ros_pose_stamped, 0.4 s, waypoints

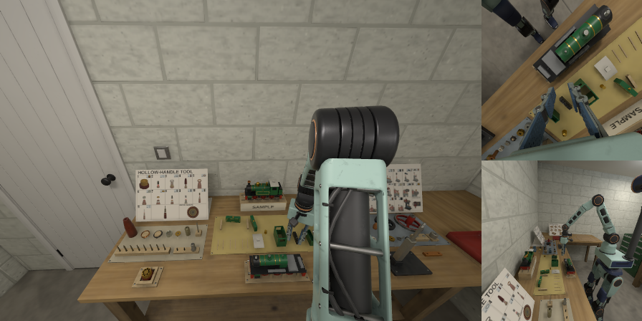R 451 -114 140, 0 1 -100, 44 90 1, 32. Base. Camera 11 132 759, 88 -3 -48, -3 -100 0
pose: {position: {x: 0.4513, y: -0.1142, z: 0.1403}, orientation: {x: 0.228, y: 0.974, z: 0.005, w: 0.001}}
gripper: {position: 0.0325}
base: {forward: 0.0000, left: 0.0000, turn_left: 0.000}

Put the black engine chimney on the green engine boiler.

pose: {position: {x: 0.4823, y: -0.1752, z: 0.1213}, orientation: {x: -0.077, y: 0.997, z: -0.001, w: 0.007}}
base: {forward: -0.0004, left: -0.0007, turn_left: 0.000}
